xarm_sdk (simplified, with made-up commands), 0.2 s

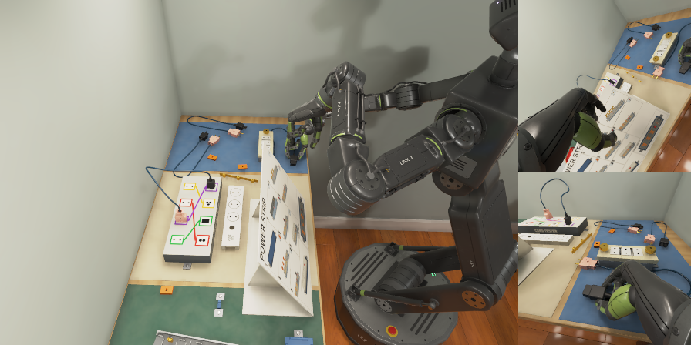R 534 166 818, -34 51 -79, 83 56 0, 10, tips 15 29 124, 16 64 125, 6 44 66, -10 40 58, -21 40 53. L 348 378 1123, -16 18 -97, -94 -34 9, 29, tips 15 -16 124, 15 -78 125, 6 -44 74, -9 -41 66, -21 -39 59. Base. Camera -123 1023 1768, 51 -51 -70, -71 -71 1
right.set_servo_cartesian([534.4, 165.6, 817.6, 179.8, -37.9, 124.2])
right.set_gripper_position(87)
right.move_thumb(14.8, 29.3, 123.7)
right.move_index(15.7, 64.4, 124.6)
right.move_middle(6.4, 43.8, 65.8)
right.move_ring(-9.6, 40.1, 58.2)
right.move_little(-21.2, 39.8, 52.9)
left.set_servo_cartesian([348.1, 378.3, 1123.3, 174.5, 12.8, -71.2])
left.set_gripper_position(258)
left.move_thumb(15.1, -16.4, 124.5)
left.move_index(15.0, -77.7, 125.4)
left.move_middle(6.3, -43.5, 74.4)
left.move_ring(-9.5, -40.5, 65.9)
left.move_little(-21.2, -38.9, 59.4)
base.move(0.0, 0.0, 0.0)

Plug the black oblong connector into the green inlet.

right.set_servo_cartesian([534.1, 165.3, 827.1, 179.8, -37.9, 124.2])
right.set_gripper_position(0)
right.move_thumb(20.7, 66.6, 106.4)
right.move_index(22.3, 28.1, 106.1)
right.move_middle(6.4, 43.8, 64.2)
right.move_ring(-9.7, 41.0, 56.6)
right.move_little(-21.0, 40.4, 52.0)
left.set_servo_cartesian([348.1, 378.4, 1123.4, 174.6, 12.8, -71.2])
left.set_gripper_position(306)
left.move_thumb(15.1, -12.5, 124.5)
left.move_index(15.0, -80.7, 125.4)
left.move_middle(6.3, -43.5, 74.9)
left.move_ring(-9.5, -40.6, 65.8)
left.move_little(-21.1, -39.2, 58.9)
